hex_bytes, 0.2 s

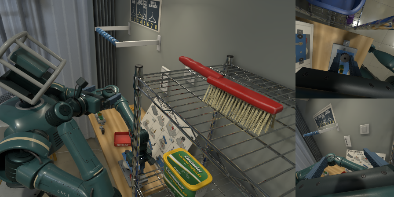R -142 350 690, 47 7 88, 88 0 -47, 110. L -4 774 705, -1 100 1, -88 0 -47, 25. Base. Camera 850, 2 47 88, 100 -5 0

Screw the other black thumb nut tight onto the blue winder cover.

8008008008008008000007FD80780180B7FAD58FFF800800800
